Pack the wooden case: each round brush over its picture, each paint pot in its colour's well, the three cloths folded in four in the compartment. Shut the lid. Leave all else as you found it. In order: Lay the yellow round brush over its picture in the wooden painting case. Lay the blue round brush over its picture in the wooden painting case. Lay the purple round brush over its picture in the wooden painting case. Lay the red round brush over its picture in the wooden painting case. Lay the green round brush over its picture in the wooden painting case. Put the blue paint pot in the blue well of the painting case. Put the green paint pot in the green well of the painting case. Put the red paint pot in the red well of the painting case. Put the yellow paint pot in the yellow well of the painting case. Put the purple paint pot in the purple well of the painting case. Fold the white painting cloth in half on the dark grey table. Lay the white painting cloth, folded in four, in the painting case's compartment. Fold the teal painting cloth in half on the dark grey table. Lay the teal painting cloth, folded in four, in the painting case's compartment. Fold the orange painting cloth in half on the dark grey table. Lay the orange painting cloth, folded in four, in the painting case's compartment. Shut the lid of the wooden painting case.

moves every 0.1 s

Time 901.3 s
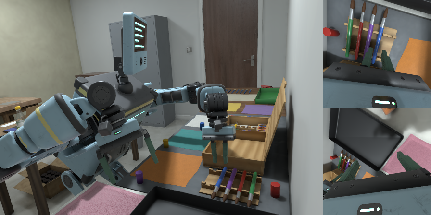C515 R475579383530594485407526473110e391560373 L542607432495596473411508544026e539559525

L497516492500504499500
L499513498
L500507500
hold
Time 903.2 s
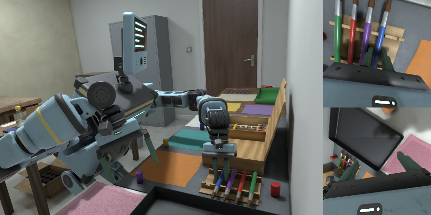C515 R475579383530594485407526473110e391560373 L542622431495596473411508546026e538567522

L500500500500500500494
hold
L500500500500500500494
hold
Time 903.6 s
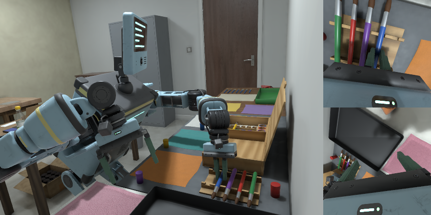C515 R475579383530594485407526473110e391560373 L542622431495596473411508546014e538567522

L500500500500500500495
hold
L500500500500500500495
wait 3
L500495500
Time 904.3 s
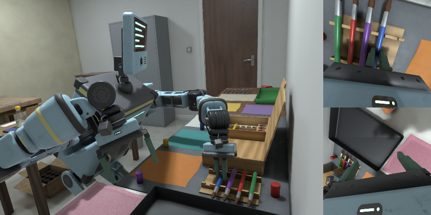C515 R475579383530594485407526473110e391560373 L542622431495596473411508546013e538567522

L500490500
L499481501
L499473502e500483503
L500466506500498500500e501478507
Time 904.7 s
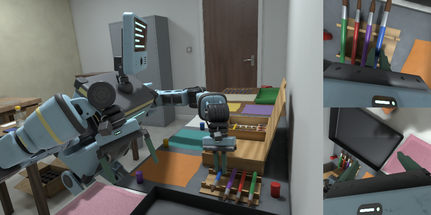C515 R476579383530594485407526473110e392561373 L542614431495596473411508546013e538563523

L501464512500496500500
L502473518500490501500
L503485523500485503500
L504491526500483503500
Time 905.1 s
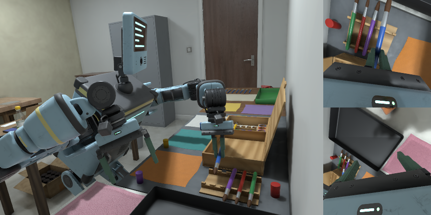C515 R475579383530594485407526473110e391560373 L543602439498596473406507533013e541555531

L504492529500482503500
L504493531501482503500
L505493532501482503500
L506493532500482502500
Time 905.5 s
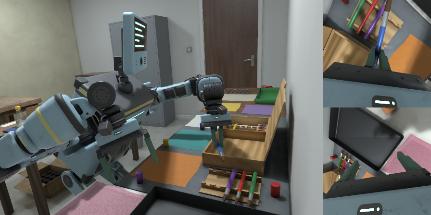C515 R475579383530594485407526473110e391560373 L545599450501596473400503509013e545552544

L506494532500482502500
L506495530500482502500e502490528
L506496527500482502500
L506496525500482501500
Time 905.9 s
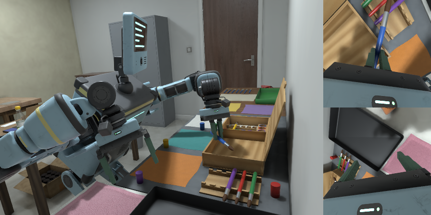C515 R475579383530594485407526473110e391560373 L549597465506596474403500478013e547549556

L506497524501482500500
L506498523501482500500
L506498523500482500500
L506498525500482500500
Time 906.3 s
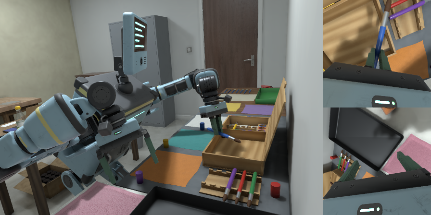C515 R475579383530594485407526473110e391560373 L551596474512597477411500455013e547547565

L506498525500482500500
L506498524500482500500
L507498525500482500500
L508499525500482500500e496495518
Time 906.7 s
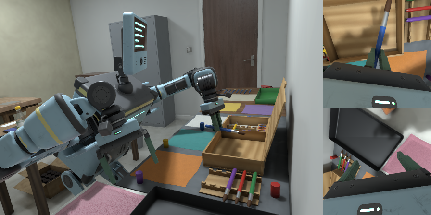C515 R475579383530594485407526473110e391560373 L555595486519596481429500430013e547546574

L508499525500482500500
L508499524500482500500
L509499523500482500500
L509499523500482500500
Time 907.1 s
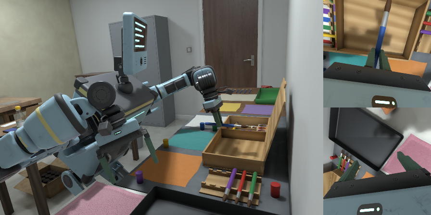C515 R475579383530594485407526473110e391560373 L559594497523596487451500413013e545544581

L510500523500482500500
L511500522500482500500
L511500521500482500500e496497510
L512501521501482500500
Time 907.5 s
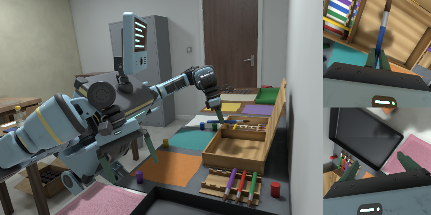C515 R475579383530594485407526473110e391560373 L563594505525596493474500404013e544544587

L512500521500482500500
L513501520500482500500
L514501520500482500500
L514501519500482500500
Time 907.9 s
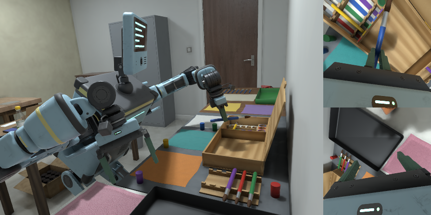C515 R475579383530594485407526473110e391560373 L570595515526597501505500400013e543545591

L514502519500482500500
L514502518500482500500
L514502517500482500500
L513502516500482500500e499498501
